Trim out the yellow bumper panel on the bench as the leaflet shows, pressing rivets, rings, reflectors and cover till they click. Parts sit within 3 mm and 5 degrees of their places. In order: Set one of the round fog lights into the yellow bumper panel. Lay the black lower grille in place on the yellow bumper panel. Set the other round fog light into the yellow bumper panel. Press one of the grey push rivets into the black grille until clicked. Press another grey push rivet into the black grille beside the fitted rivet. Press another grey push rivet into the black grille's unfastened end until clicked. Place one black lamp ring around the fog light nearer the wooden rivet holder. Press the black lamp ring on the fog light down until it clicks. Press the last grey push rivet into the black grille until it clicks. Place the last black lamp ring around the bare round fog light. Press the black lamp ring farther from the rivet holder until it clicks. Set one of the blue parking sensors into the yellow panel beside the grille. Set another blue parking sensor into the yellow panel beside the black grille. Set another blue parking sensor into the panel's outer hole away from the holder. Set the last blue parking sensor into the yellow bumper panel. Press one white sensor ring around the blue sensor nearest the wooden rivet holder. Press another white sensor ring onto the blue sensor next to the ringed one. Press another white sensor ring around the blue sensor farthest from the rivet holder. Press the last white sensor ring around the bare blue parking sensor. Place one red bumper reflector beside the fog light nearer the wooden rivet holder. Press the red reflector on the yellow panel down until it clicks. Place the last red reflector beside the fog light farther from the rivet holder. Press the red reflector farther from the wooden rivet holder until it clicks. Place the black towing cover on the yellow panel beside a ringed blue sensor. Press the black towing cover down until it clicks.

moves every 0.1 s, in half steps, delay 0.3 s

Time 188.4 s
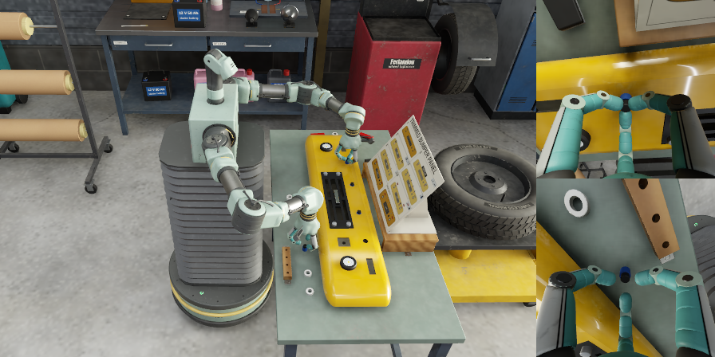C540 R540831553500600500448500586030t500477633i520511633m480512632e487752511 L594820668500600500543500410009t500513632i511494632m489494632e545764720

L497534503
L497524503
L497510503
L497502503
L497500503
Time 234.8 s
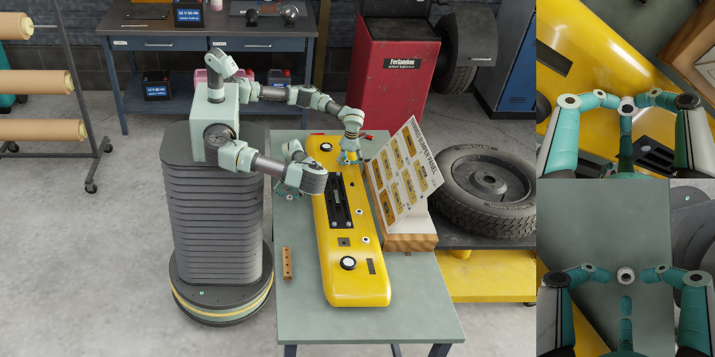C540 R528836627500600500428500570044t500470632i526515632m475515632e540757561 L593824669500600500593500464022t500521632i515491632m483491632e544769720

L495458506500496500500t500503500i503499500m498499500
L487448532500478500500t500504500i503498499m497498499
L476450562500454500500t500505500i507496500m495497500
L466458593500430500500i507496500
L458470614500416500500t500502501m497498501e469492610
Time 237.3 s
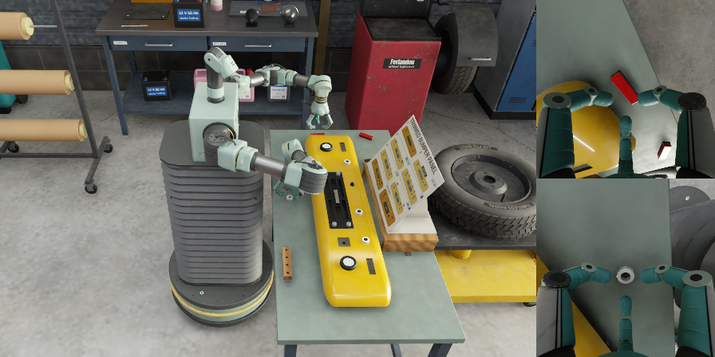C540 R528836627500600500428500569044t500470632i526515632m475515632e540757561 L567826743500600500498500600038t500527633i523486632m477487633e506775778

hold
hold
L497496494
hold
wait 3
R499516499t500506500i496498500m504498500
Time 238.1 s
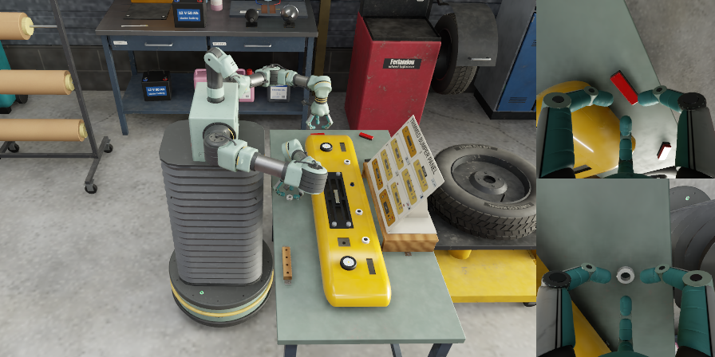C540 R528836627500600500428500569044t500470632i526515632m475515632e540757561 L567827743500600500498500600038t500527633i523486632m477487633e506775778

R497532497501500501500
R497538497i496498500m504497500
R498530496t500504500i496498500m504497500
Ri496498500m504497500
R499506499t500503500i496498500m504498500
Rt500503500i496497500m504498500
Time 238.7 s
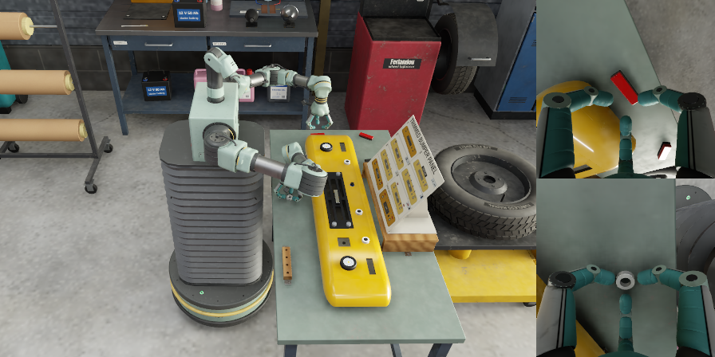C540 R528840627499600500428500570034t500476632i522513632m478513632e540760561 L567827743500600500498500600038t500527633i523486632m477487633e506775778

Rt500503500i496497500m504498500
Rt500503500i496497500m504498500
Rt500502498i495498497m505497497
Rt500509493i486492489m514492489
Rt500516488i478488480m522488480
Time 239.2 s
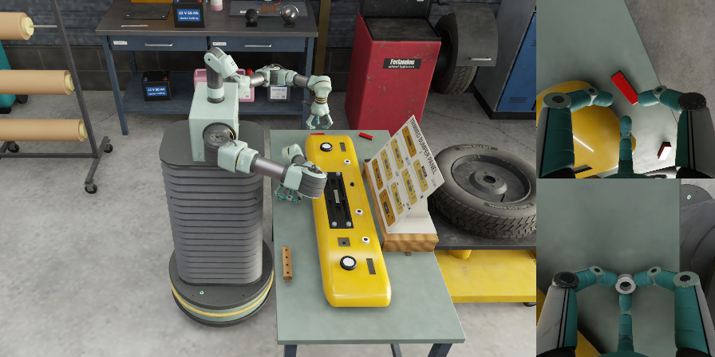C540 R528841627499600500428499569024t500479633i518510633m483510633e540761561 L567827743500600500498500600038t500527633i523486632m477487633e506775778

Rt500518488i477487480m523487479
Rt500517489
hold
hold
R497494497
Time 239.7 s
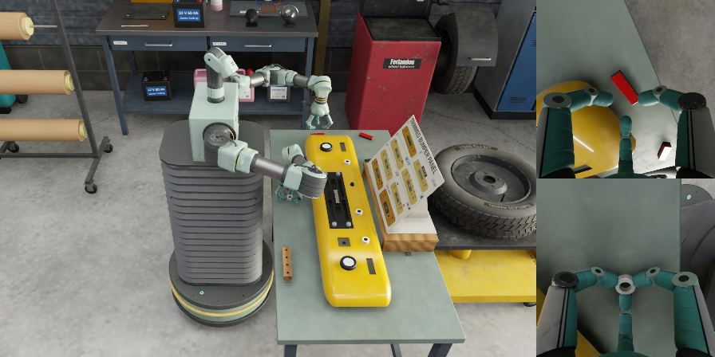C540 R528841627499600500428499569022t500481631i516510631m484509631e540761561 L567827743500600500498500600038t500527633i523486632m477487633e506775778

R499486499
R500470497
R504452498
R520430499
R540412501
R572404501
R605404504
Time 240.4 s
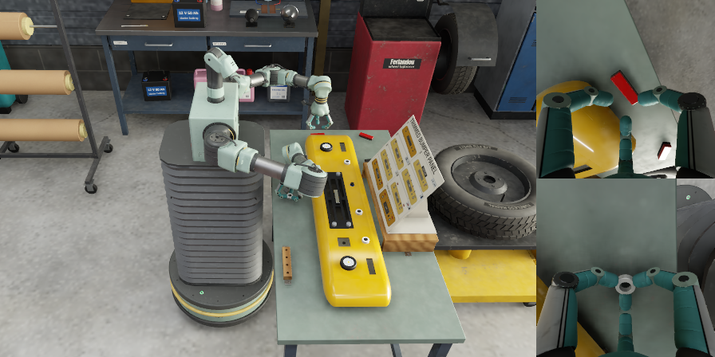C540 R528838627500600500428499569022t500481631i516510631m484509631e540759561 L567827743500600500498500600038t500527633i523486632m477487633e506775778

R632414504e499430510
R650428505
R657444506
R663458506
R666470506
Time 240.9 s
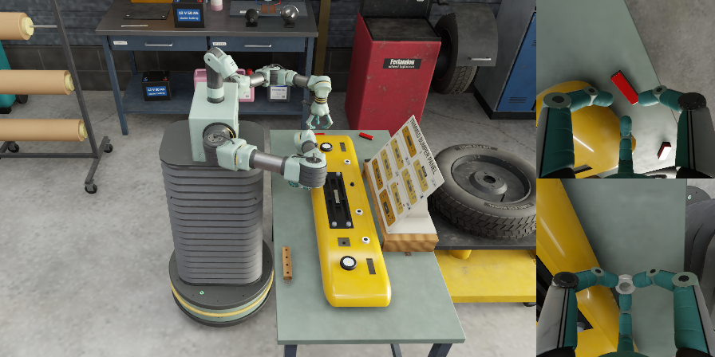C540 R542822628499600500428500570022t500481631i516510631m484509631e539747559 L567827743500600500498500600038t500527633i523486632m477487633e506775778

R664478504
R652486503
R630494503
R602502501
R575506501
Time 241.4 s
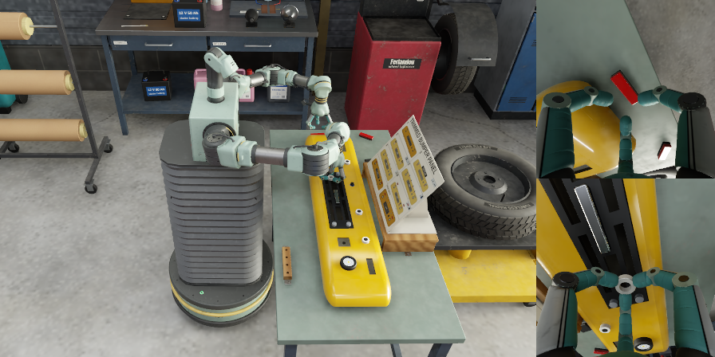C540 R573814630499600500428499569022t500481631i516510631m484509631e542741568 L567827743500600500498500600038t500527633i523486632m477487633e506775778

R545506498
hold
hold
hold
R499498499
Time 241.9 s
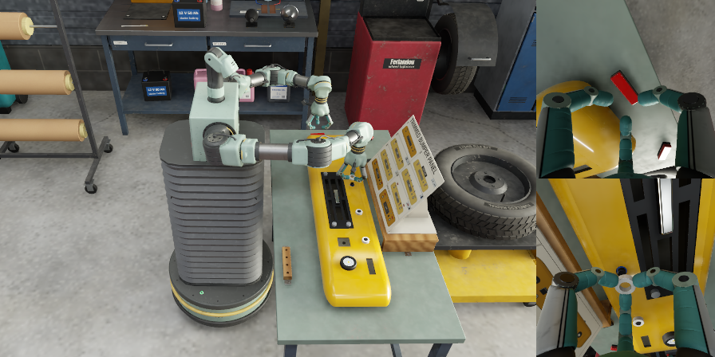C540 R593814631499600500428499569022t500481631i516510631m484509631e545743580 L567827743500600500498500600038t500527633i523486632m477487633e506775778

hold
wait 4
R496512499
R496526502499500499500
R496534502
R496534502
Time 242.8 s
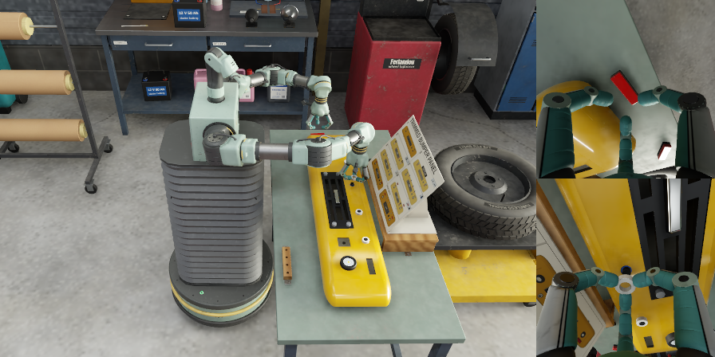C540 R594815631500600500428499569022t500481631i516510631m484509631e545743581 L567827743500600500498500600038t500527633i523486632m477487633e506775778

R496528499
R496524499
R497516497
R497510497
hold
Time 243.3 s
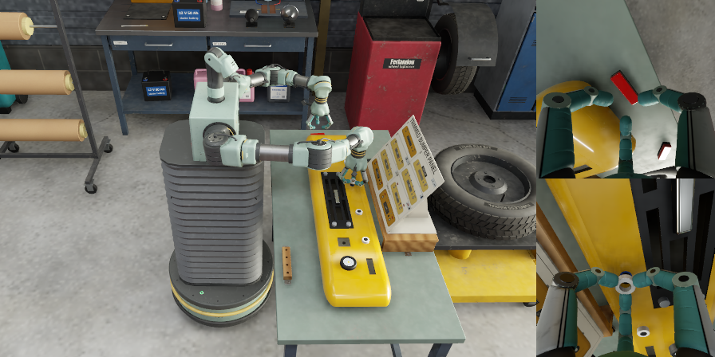C540 R594821631500600500428500569022t500481631i516510631m484509631e546746581 L567827743500600500498500600038t500527633i523486632m477487633e506775778

hold
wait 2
R497504497
R497512497
R497520497
R499522499
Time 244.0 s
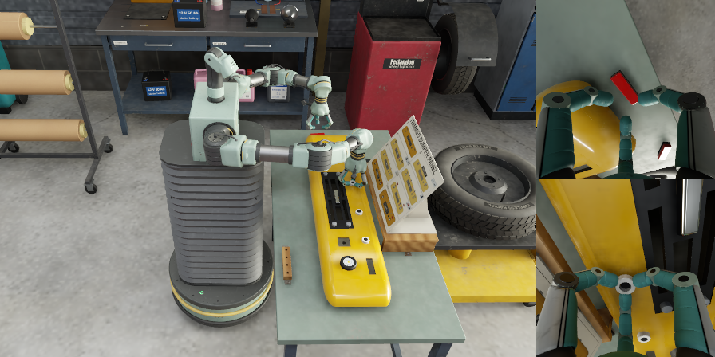C540 R594823631500600500428500569022t500481631i516510631m484509631e546748581 L567827743500600500498500600038t500527633i523486632m477487633e506775778

R497528497
R497534497
R497534497
R497530497
R497516497
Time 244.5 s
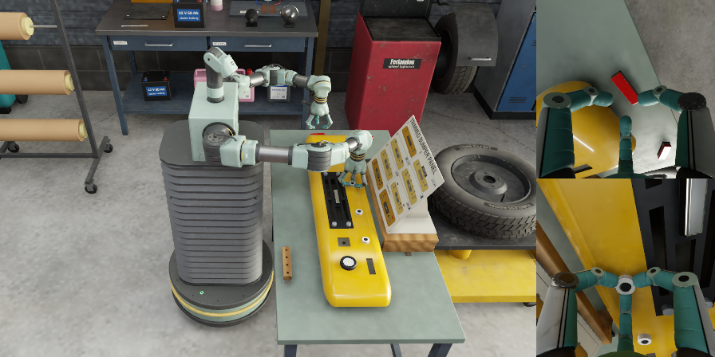C540 R594824631501600500428501570022t500481631i517510631m484509631e546749581 L567826743501600500498500600038t500527633i523486632m477487633e506775778

R497500497
R497494497
R497488497
hold
hold
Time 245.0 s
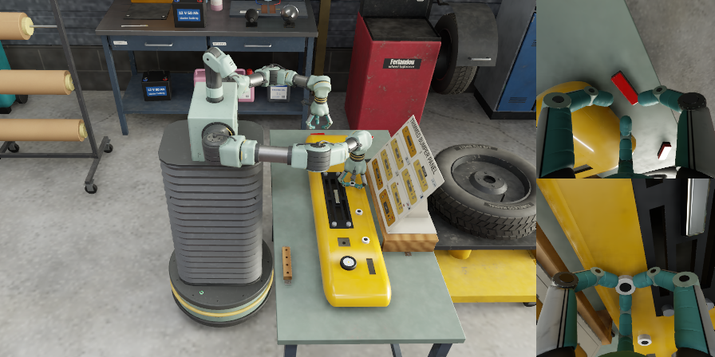C540 R594824631501600500428500570022t500481631i517510631m484509631e546750582 L567827743501600500498500600038t500527633i523486632m477487633e506775778

hold
hold
hold
Rt500509494i487492491m513493491 Lt500494500i496502500m504502500
Rt500500499i499500500m501500500
R497474497t500498500i501501500m499501500 Lm504502500
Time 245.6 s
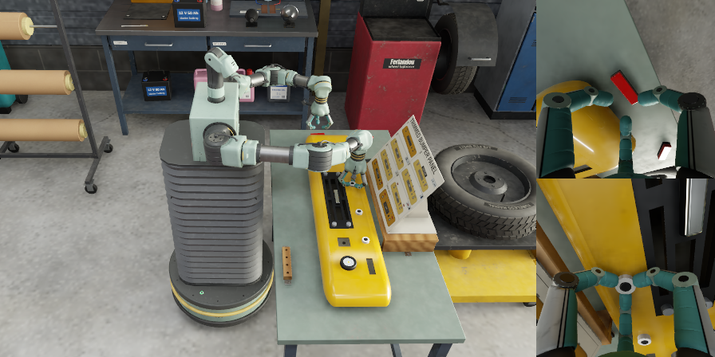C540 R594824631500600500428500569021t500481632i516510632m484509632e546749581 L567827743500600500498500600038t500527633i523486632m477487633e506775778

R496456496t500497500i502501500m498501500 Lt500497500i496502500m504502500
R487430488t500496500i503502499m497502499 Lt500497500i496502500m504502500
R476416476t500494500i506503500m494503500 Li496502500m504502500
R461420456t500495501 Lt500497500i496503500m504503500
R448436441m496502501 Lt500496500i496503500m504503500
